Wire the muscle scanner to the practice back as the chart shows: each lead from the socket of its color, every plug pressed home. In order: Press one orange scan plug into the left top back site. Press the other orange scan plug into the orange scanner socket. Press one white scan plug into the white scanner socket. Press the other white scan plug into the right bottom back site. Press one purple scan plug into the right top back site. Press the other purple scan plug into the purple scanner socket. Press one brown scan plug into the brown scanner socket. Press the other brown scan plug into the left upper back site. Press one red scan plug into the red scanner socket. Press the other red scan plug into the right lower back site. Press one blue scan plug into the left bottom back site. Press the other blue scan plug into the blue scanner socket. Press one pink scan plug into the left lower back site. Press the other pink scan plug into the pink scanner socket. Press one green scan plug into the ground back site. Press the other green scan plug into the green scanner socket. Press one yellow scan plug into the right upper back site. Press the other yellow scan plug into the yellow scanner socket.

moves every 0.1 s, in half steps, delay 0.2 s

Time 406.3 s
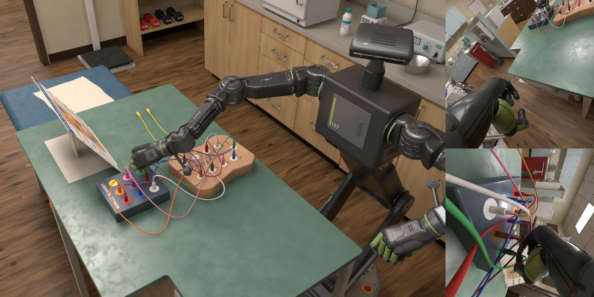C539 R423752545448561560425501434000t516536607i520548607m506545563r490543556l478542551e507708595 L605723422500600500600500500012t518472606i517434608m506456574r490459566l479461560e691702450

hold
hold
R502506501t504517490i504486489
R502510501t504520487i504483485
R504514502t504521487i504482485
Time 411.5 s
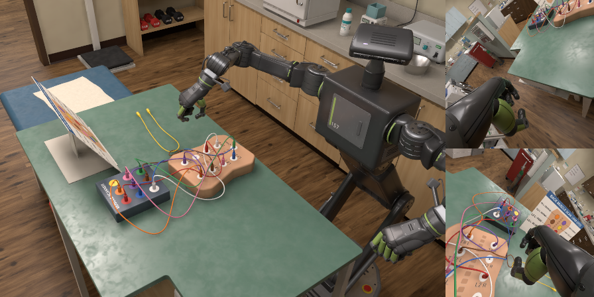C539 R473723570497600503410499457011t518528606i518566608m506543574r490540566l479539559e517699648 L605723422500600500600500500012t518472606i517434608m506456574r490459566l479461560e690702450

hold
hold
hold
hold
hold
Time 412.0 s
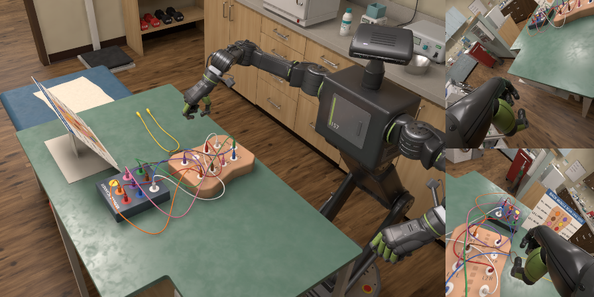C539 R476723571500600500410500457011t518528606i518566608m506543574r490540566l479539559e520699651 L605723422500600500600500500012t518472606i517434608m506456574r490459566l479461560e690702450

R504498502
hold
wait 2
B500497499
B501488496
B502476492
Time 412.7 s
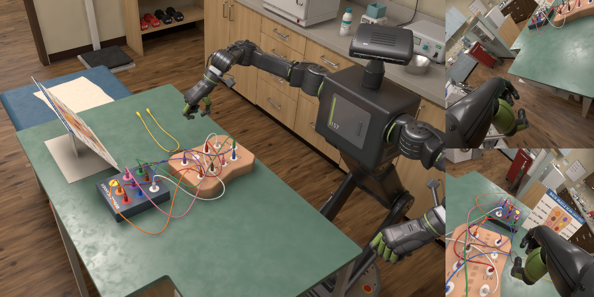C539 R476723571500600500409500457011t518528606i518566608m506543574r490540566l479539559e520699651 L605723422500600500600500500012t518472606i517434608m506456574r490459566l479461560e690702450

B503464488
B503454484
B503447481
B503443480
B504442480
